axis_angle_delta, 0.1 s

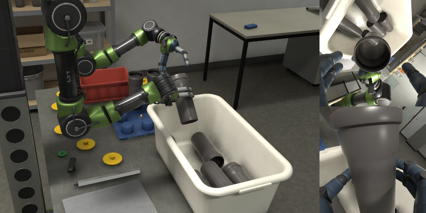R 556 -85 306, 81 41 -42, 59 -56 58, 68, tips 0 -42 145, 12 43 147, -12 43 147. L 559 9 394, 0 -73 -68, 58 -55 60, 106, tips 0 62 145, 12 -61 146, -12 -61 146. Base. Camera -37 -1298 1038, 32 80 -50, 93 -35 4

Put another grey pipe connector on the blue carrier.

right position: 0.0 0.0 0.0; gripper: 5.3; thumb: 0.0 2.8 -0.7; index: 0.0 -2.4 -0.4; middle: 0.0 -2.5 -0.4
left position: 0.0 -0.7 -0.8; gripper: 10.3; thumb: 0.0 -0.3 0.1; index: 0.0 0.3 0.1; middle: 0.0 0.3 0.1
base: 0.0 0.0 0.0
